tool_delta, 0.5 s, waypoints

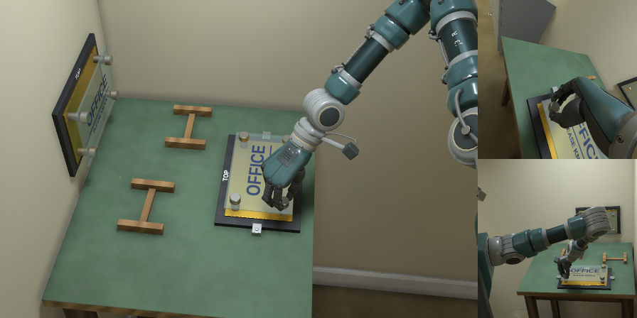R 109 1008 819, 0 100 0, -78 1 -63, 17, tips 15 30 124, 24 62 126, 6 62 125, -10 42 56, -22 41 52. Base. Camera 1919, 1 73 68, 100 -1 0

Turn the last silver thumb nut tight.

R501499500500501523485t504518495i498490497m500491496r500501499l500501499 B500500500
